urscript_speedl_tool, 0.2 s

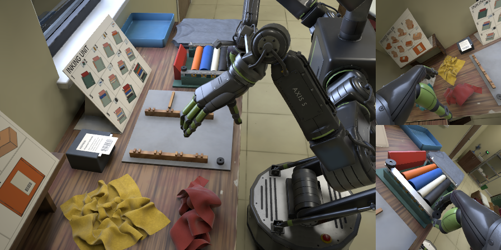R 145 739 1130, 0 100 0, -14 0 99, 17, tips 15 30 124, 24 62 125, 6 62 126, -10 42 57, -22 41 51. L 31 500 553, -1 100 0, 99 1 10, 96, tips 15 12 123, 21 -106 124, 4 -106 125, -13 -107 122, -28 -104 102. Base. Camera 829, -3 67 74, 100 5 0

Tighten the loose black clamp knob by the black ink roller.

speedl(in_tool([0.001, -0.001, 0.000, 0.02, 0.03, -0.93]), a=5) # right
rq_move(209) # right
set_thumb([-0.005, -0.056, 0.010]) # right
set_index([0.005, 0.031, 0.005]) # right
set_middle([0.000, 0.040, 0.010]) # right
set_ring([0.000, 0.000, 0.000]) # right
set_little([0.000, -0.009, 0.000]) # right
speedl(in_tool([0.000, 0.000, 0.000, 0.00, 0.00, 0.00]), a=5) # left
rq_move(0) # left
set_thumb([0.000, 0.000, 0.000]) # left
set_index([0.000, 0.000, 0.000]) # left
set_middle([0.000, 0.000, 0.000]) # left
set_ring([0.000, 0.000, 0.000]) # left
set_little([0.000, 0.000, 0.000]) # left
set_base([0.000, 0.000, 0.00])
